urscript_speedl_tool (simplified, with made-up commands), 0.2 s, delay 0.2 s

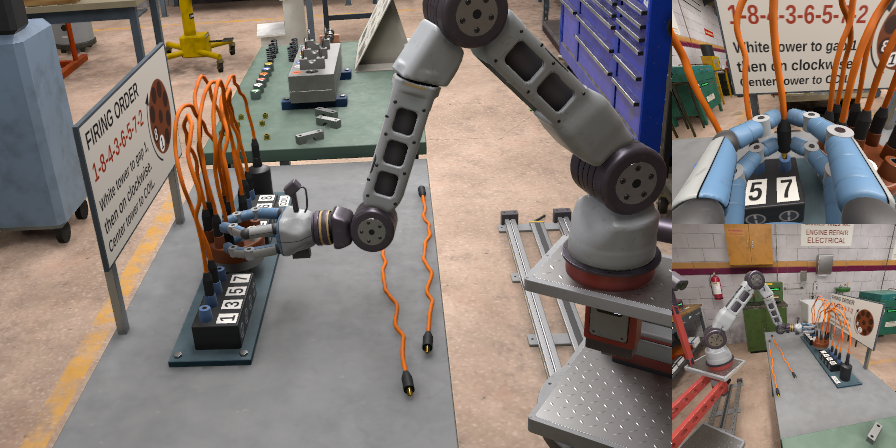R -230 624 1286, -99 6 13, 13 0 99, 4, tips 19 -9 146, 18 10 147, -18 13 146, -18 -13 146. Base. Camera 773, -3 43 90, 100 8 0

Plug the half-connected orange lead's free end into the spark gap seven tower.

speedl(in_tool([-0.001, 0.001, 0.007, 0.00, 0.00, 0.00]), a=5)
rq_move(255)
set_thumb([0.000, 0.000, 0.000])
set_index([0.000, 0.000, 0.000])
set_middle([0.000, 0.000, 0.000])
set_ring([0.000, 0.000, 0.000])
set_base([0.000, 0.000, 0.00])
